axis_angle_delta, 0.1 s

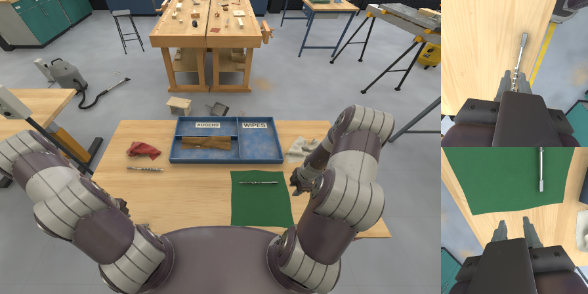R 357 -345 911, 1 0 -100, 100 1 1, 36. L 235 420 872, -1 0 -100, -100 0 1, 19. Base. Head 0 52. Camera 17 1 1669, 61 0 -79, 0 -100 0

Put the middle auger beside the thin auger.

right position: 0.0 0.0 0.0; rotation: 1.00 0.00 -0.03 0.1
left position: -0.2 0.3 -0.4; rotation: 0.01 -1.00 -0.09 0.2
